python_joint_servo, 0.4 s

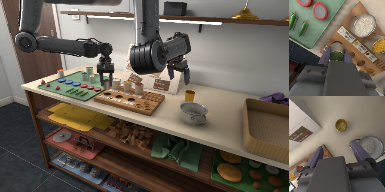R joints -30 13 14 124 -43 -74 64, 315 -337 958, 32 -13 -94, -39 -92 0, 94. L joints -15 20 -52 113 22 -89 63, 202 67 890, 0 1 -100, 50 -87 -1, 41. Torso joints 617. Base. Camera -593 -548 1289, 82 38 -43, 43 -90 3
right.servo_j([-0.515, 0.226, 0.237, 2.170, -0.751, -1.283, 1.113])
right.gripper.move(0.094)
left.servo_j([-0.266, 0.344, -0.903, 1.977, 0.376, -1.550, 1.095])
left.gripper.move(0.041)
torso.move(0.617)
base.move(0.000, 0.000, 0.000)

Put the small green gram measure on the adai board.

right.servo_j([-0.515, 0.226, 0.238, 2.170, -0.751, -1.282, 1.113])
left.servo_j([-0.280, 0.318, -0.895, 1.918, 0.372, -1.496, 1.088])
left.gripper.move(0.031)
